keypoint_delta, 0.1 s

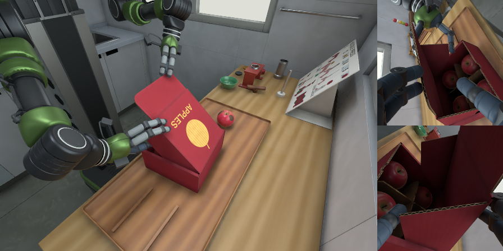R -86 356 350, 75 23 62, 43 -88 -21, 85, tips 0 -50 146, 12 52 147, -12 50 147. L -75 266 527, -9 50 -86, -26 82 50, 40, tips 0 29 145, 12 -28 147, -12 -28 146. Base. Camera 528, 1 67 74, 100 -1 0

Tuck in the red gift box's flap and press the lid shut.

R500500500498504501502497499t500498500i500499500m500501500 L489522506502497499500505503t500501500i500501500m500500500 B500500500
